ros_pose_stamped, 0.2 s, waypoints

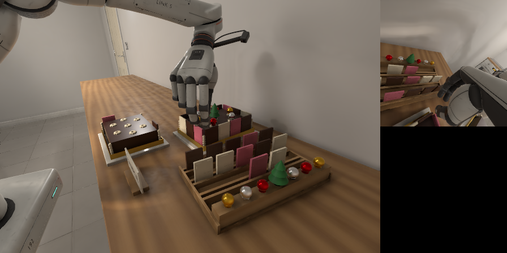R 622 49 929, -2 -1 -100, -63 -78 2, 20, tips 22 46 176, 33 87 178, 9 87 178, -14 57 94, -30 55 85. Camera 438 -406 1121, 27 87 -41, 94 -33 -6
pose: {position: {x: 0.6219, y: 0.0490, z: 0.9285}, orientation: {x: 0.942, y: -0.335, z: -0.009, w: 0.007}}
gripper: {position: 0.0200}
thumb: {thumb_x: 0.0217, thumb_y: 0.0458, thumb_z: 0.1763}
index: {index_x: 0.0334, index_y: 0.0871, index_z: 0.1781}
middle: {middle_x: 0.0091, middle_y: 0.0869, middle_z: 0.1781}
ring: {ring_x: -0.0143, ring_y: 0.0568, ring_z: 0.0936}
little: {little_x: -0.0300, little_y: 0.0551, little_z: 0.0847}

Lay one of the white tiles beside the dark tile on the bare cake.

pose: {position: {x: 0.6750, y: -0.0166, z: 0.9269}, orientation: {x: 0.982, y: -0.189, z: -0.001, w: 0.007}}
gripper: {position: 0.0208}
thumb: {thumb_x: 0.0217, thumb_y: 0.0461, thumb_z: 0.1773}
index: {index_x: 0.0334, index_y: 0.0875, index_z: 0.1780}
middle: {middle_x: 0.0092, middle_y: 0.0873, middle_z: 0.1782}
ring: {ring_x: -0.0144, ring_y: 0.0568, ring_z: 0.0934}
little: {little_x: -0.0295, little_y: 0.0550, little_z: 0.0851}
